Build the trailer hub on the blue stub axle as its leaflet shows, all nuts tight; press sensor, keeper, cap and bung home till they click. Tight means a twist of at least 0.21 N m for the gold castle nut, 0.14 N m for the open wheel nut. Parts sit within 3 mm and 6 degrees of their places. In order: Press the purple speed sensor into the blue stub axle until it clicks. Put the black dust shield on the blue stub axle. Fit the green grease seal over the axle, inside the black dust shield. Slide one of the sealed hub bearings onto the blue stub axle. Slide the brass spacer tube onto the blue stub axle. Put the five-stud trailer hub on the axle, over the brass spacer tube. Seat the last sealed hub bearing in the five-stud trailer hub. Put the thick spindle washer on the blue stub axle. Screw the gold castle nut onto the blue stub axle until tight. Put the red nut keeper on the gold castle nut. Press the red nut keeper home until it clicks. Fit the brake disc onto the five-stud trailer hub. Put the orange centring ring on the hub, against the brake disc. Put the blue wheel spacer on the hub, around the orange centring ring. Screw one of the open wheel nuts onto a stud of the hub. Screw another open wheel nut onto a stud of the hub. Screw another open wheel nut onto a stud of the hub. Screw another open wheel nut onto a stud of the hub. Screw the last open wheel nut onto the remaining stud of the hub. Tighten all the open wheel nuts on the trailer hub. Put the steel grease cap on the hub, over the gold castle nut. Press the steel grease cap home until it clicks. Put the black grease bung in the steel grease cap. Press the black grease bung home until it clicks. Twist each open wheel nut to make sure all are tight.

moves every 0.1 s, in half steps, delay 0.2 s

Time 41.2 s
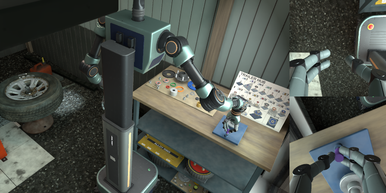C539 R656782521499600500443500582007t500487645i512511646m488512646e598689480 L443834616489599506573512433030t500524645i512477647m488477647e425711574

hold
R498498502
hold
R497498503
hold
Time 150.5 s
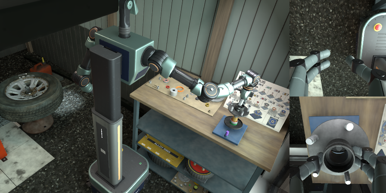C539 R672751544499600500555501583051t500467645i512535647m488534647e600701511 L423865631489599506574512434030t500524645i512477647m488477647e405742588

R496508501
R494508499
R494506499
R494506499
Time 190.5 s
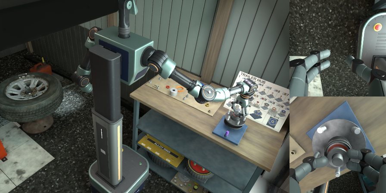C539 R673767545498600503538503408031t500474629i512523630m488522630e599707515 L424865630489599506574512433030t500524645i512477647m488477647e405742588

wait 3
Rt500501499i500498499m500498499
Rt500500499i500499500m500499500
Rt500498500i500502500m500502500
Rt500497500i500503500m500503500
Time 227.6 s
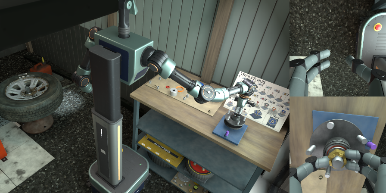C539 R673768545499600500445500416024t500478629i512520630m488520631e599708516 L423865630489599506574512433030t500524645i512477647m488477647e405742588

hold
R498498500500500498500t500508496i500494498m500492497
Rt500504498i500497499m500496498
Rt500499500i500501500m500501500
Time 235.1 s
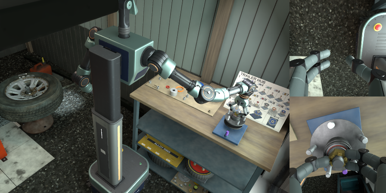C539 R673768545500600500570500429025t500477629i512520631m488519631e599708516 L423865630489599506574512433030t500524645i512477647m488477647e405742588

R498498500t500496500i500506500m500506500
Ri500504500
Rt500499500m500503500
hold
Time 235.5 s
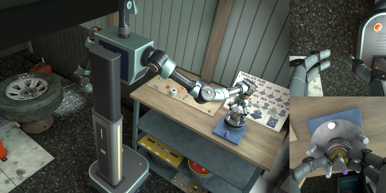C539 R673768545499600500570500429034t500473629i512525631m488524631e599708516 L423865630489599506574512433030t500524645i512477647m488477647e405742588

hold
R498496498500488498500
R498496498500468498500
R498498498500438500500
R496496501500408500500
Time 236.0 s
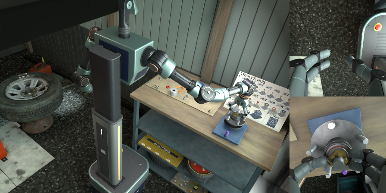C539 R673768545500600500572500431036t500473629i512526631m488526631e599708516 L423865630489599506574512433030t500524645i512477647m488477647e405742588

R496496501500390500500
R498496500500382500500
R498498500500406500500
R496498501500452500500
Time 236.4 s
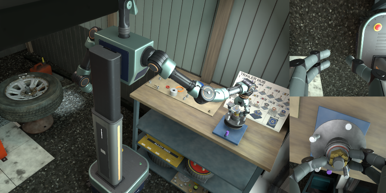C539 R673768545500600499599500483036t500473629i512526631m488526631e598708515 L423865630489599506574512433030t500524645i512477647m488477647e405742588

hold
R498496498
hold
R498496498500484500500t500507500i500495500m500495500
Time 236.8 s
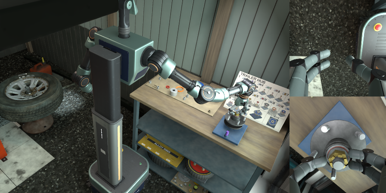C539 R673768545500600499597500525036t500473629i512526631m488526631e598708516 L423865630489599506574512433030t500524645i512477647m488477647e405742588

R496496499500456500500
R496496499500452500500i500495500m500495500
R498498500500472500500i500495500m500498500
R496498501500496500500t500499499i500497498m500497499
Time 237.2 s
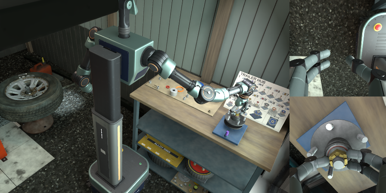C539 R672768544500600499590500543027t500478629i512523631m488523631e598708515 L424865630489599506574512433030t500524645i512477647m488477647e405742588

R496498501500510500500t500506496i500492496m500493496
R496498501500536500500t500512493i500488494m500488494
R496496501500574500500t500513493i500488494m500488494
R496496499500600498500t500514493i500487494m500486494
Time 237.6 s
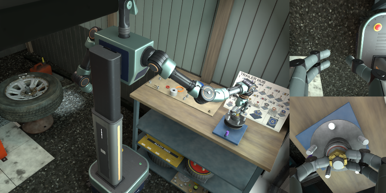C539 R673768545500600499589500545025t500479628i512520630m488521630e598708516 L424865630489599506574512433030t500524645i512477647m488477647e405742588

R496496499500608498500t500513494i500488495m500488495
R496496499500612500500t500512494i500489495
R496496499500612500500i500488495m500487495
R496496499500610500500t500514493i500487494m500486494
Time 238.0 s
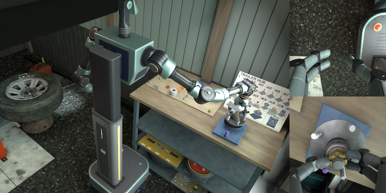C539 R673768545500600499597500476024t500479629i512520630m488521630e598708516 L424865630489599506574512433030t500524645i512477647m488477647e405742588

R496496499500610500500
R496496499500588500500
R500496500500546498500t500514492m500490495
hold
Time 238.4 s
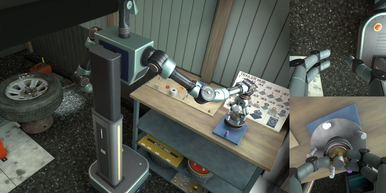C539 R672768544499600500552500415023t500479629i512520631m488518630e599708516 L423865630489599506574512433030t500524645i512477647m488477647e405742588

hold
R502498502500516498500t500515491i500486493
R502498502500530498500
R502498502500538500500
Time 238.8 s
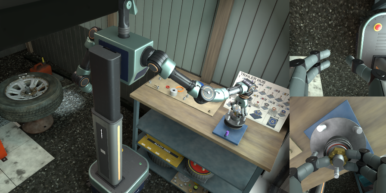C539 R672768544499600500541500409023t500479629i512520631m488517630e598708516 L423865630490599506574512433030t500524645i512477647m488477647e405742588

R502498500500536500500
R502498500500524500500
hold
hold
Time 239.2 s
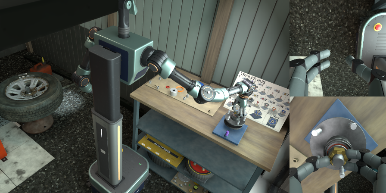C539 R672768545499600500518500402023t500479629i512521631m488517629e598708516 L423865630490599506574512433030t500524645i512477647m488477647e405742588

Rt500511494i500488495m500494498
Rt500504498i500496498m500498499
Rt500499500i500501500m500501500
Rt500498500i500502500m500502500
Rt500496500i500504500m500504500
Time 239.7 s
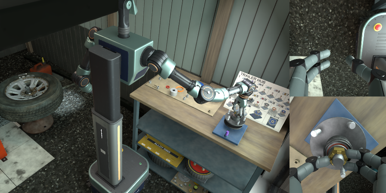C539 R672768545499600500517500401023t500479629i512521631m488517630e598708516 L423865630490599506574512433030t500524645i512477647m488477647e405742588

Rt500496500i500505500m500505500
Rt500495500m500508500
Rt500497500i500502500m500506501
Rt500499500
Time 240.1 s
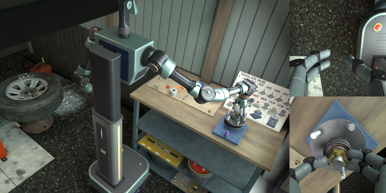C539 R673768545499600500516500401032t500474629i512525631m488521630e599708516 L424865630489599506574512433030t500524645i512477647m488477647e405742588

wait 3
R498494500
R494478499
R490464500500498500500
R492470500
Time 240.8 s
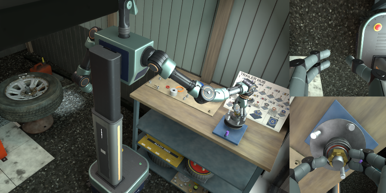C539 R673768545499600500516500401036t500473629i512526631m488526631e599708516 L424865630489599506574512433030t500524645i512477647m488477647e405742588

hold
hold
hold
R496466501t500497500i500503499m500503500
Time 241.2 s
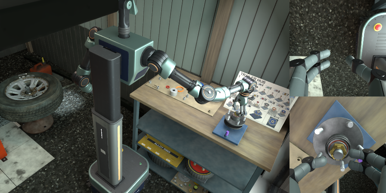C539 R671763545499600500517500401036t500473629i512526631m488526631e599706514 L423865630489599506574512433030t500524645i512477647m488477647e405742588

R489438506
R471450535500496500500i500502500
R449482566500490500500
R437506585500488500500
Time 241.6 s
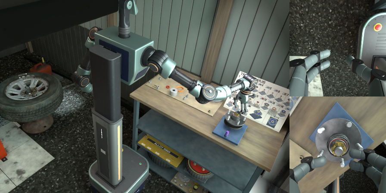C539 R671757545499600500517500401040t500471629i512528630m488528631e599704512 L424865630489599506574512433030t500524645i512477647m488477647e405742588

R435516588500488500500
R434520590500488502500
R434520590500488502500
R435518588500488500500
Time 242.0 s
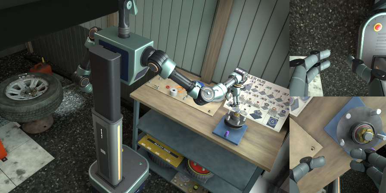C539 R660757561500600500525500403042t500470629i512529631m488529631e597710514 L423865630489599506574512433030t500524645i512477647m488477647e405742588

R433518588500488500500
R437518585500488500500
R435520588500488500500
R435518588500488500500
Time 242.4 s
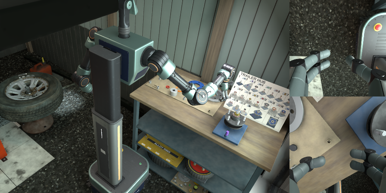C539 R647761580499600499533500406042t500470629i512529631m488529631e592721526 L423865630489599506574512433030t500524645i512477647m488477647e405742588

R435518588502488500500
R437518587502488500500
R435520588500488500500
R437520585500488500500
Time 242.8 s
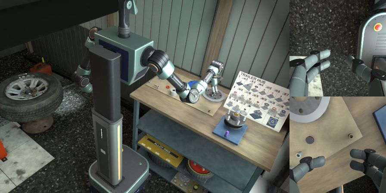C539 R634766599499600499541500409042t500470629i512529631m488529631e584731543 L423865630489599506574512433030t500524645i512477647m488477647e405742588

R435518588500488500500
R433520588500488500500
R435520588502488498500
R437520585502488500500
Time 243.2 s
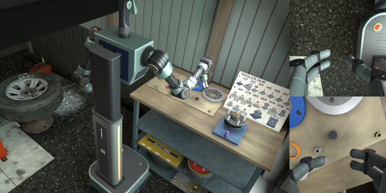C539 R620770618499600499549500413042t500470629i512529631m488529631e572736560 L423865630489599506574512433030t500524645i512477647m488477647e405742588

R437518585500488500500
R437518587500488500500
R437518585502488500500
R448516571502490500500
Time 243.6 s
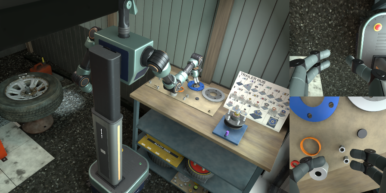C539 R607775637499600499557500417042t500470629i512529631m488529631e561735576 L423865630490599506574512433030t500524645i512477647m488477647e405742588

R460512554502492500500
R478506529
hold
R500498498
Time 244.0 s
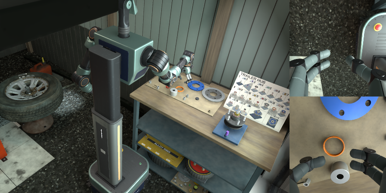C539 R596779653500600499563500422042t500470629i512529631m488529631e553730587 L423865631490599506574512433030t500524645i512477647m488477647e405742588

hold
B499499501
B494496510
B485491527
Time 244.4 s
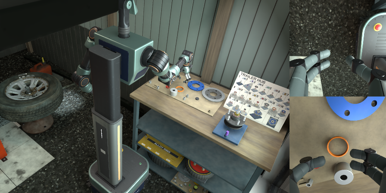C539 R595779654500600500563500422042t500470629i512529631m488529631e553730587 L423865630490599506574512433030t500524645i512477647m488477647e405742588

B476484545
B469479558
B467477561
B468479558
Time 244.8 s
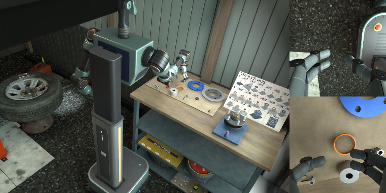C539 R588779657499600499568500427042t500470629i512529631m488529631e550730586 L418865621489599505578512439030t500524645i512477647m488477647e403742576

B474483548
B483489533
B494495514
hold
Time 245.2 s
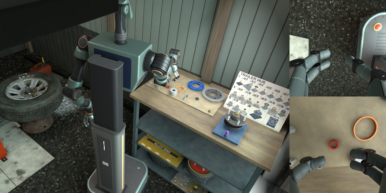C539 R570778657500600500580500439042t500470629i512529631m488529631e544730583 L408865594488599504587512453030t500524645i512477647m488477647e401742549

hold
hold
hold
hold
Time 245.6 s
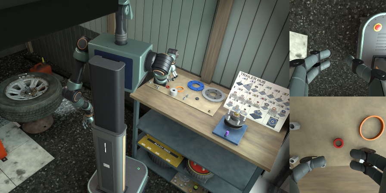C539 R567779659500600500581500441042t500470629i512529631m488529631e544730583 L407865591488599503588512455030t500524645i512477647m488477647e401742545

hold
hold
hold
hold
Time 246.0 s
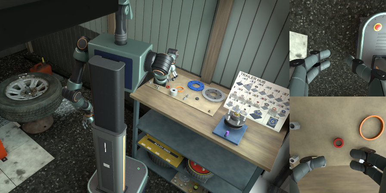C539 R567779658500600500581500441042t500470629i512529631m488529631e544730583 L407865591488599503588512455030t500524645i512477647m488477647e401742545

R500502498
R501524496
R501550496
R503560497500498500500
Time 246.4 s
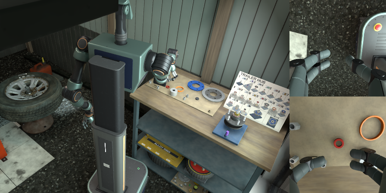C539 R567779658500600500581500441042t500470629i512529631m488529631e544730583 L407865591488599503588512455030t500524645i512477647m488477647e401742545

R502552500
R502530498
hold
hold
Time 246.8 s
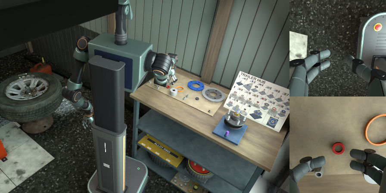C539 R568790658499600499582500442042t500470629i512529631m488529631e545730582 L407865591488599503588512455030t500524645i512477647m488477647e401742545

R500498498
hold
hold
hold
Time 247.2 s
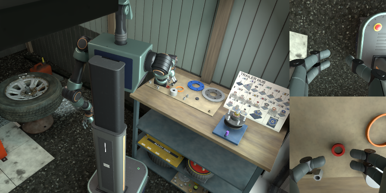C539 R568792658500600500582500442042t500470629i512529631m488529631e545730582 L407865591488599503588512455030t500524645i512477647m488477647e401742545

hold
R502498498
hold
hold
R502498498
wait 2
R499516496502500498500
R501534496
R499542494
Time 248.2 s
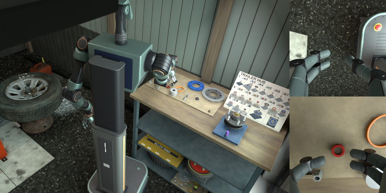C539 R568792658500600500582500442042t500470629i512529631m488529631e545730582 L407865591488599503588512455030t500524645i512477647m488477647e401742545

R502532498
R500518498
hold
hold
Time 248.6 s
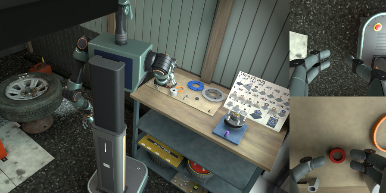C539 R568799658501600500582500442042t500470629i512529631m488529631e545730582 L407865591488599503588512455030t500524645i512477647m488477647e401742545

hold
Rt500506500i500496500m500496500
Rt500507500i500495500m500495500
Ri500495500m500495500
Ri500495500m500495500
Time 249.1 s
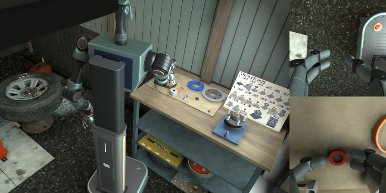C539 R568800658501600500582500442040t500471629i512528631m488528631e545730582 L407865591488599503588512455030t500524645i512477647m488477647e401742545

Ri500495500m500495500
Rt500501500i500495500m500495500
Rt500502500i500495500m500495500
Rt500503500i500495500m500495500
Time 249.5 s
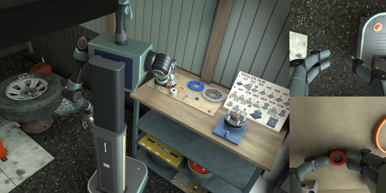C539 R568800658501600500582500442028t500477629i512522631m488522631e545730582 L407865591488599503588512455030t500524645i512477647m488477647e401742545

Rt500501500i500498500m500495500
Ri500499499m500499499
Rt500503498i500497498m500498498
Rt500505497i500496498m500497498
Ri500496498m500496498
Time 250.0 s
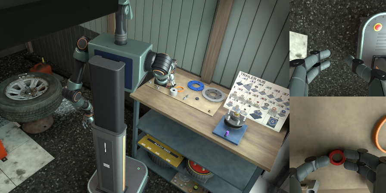C539 R568800658501600500582500442024t500477630i512518631m488518631e545730582 L407865591488599503588512455030t500524645i512477647m488477647e401742545

Rt500506497i500494498m500495498
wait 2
R505468495
R512438489
R531426473502502500500
R552432456500504500500
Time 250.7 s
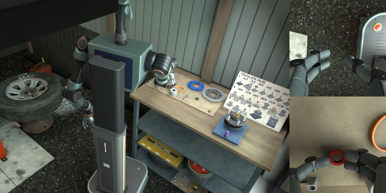C539 R569796657501600500582500442024t500477630i512518631m488518631e545731582 L407865591488599503588512455030t500524645i512477647m488477647e401742545

R571448442500510500500
R580462436500514500500
R584470433500516500500
R584470435498514500500
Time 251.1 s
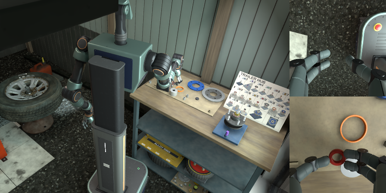C539 R580783648501600501578500438024t500477630i512518631m488518631e549735575 L407865591488599503588512455030t500524645i512477647m488477647e401742545

R584470435498512500500
R584472433500512500500
R582472433500512500500
R584470433500512500500
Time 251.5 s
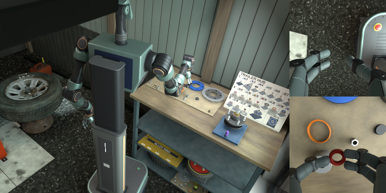C539 R598778634501600501572500431024t500477630i512518631m488518631e563737565 L407865591488599503588512455030t500524645i512477647m488477647e401742545

R584470433500512500500
R584470433498514500500
R584470433498514500500
R582470433500512500500
